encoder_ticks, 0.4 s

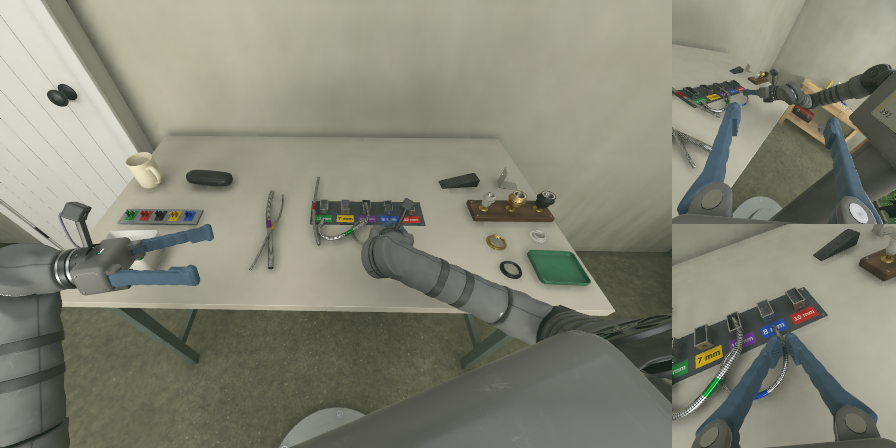R joints 12 39 -39 124 123 119 38, 509 -337 44, 65 -49 -57, -61 -80 -1, 5. L joints 15 22 1 109 -105 111 -71, 429 111 238, -10 -99 -7, -93 7 37, 124. Camera 94 -25 624, 62 -21 -75, -32 -95 0
2183,2496,1607,3462,3453,3399,2481,5,2222,2301,2063,3287,857,3310,1235,124

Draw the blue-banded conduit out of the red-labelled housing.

2163,2494,1595,3458,3412,3366,2522,0,2222,2301,2063,3287,857,3310,1235,124
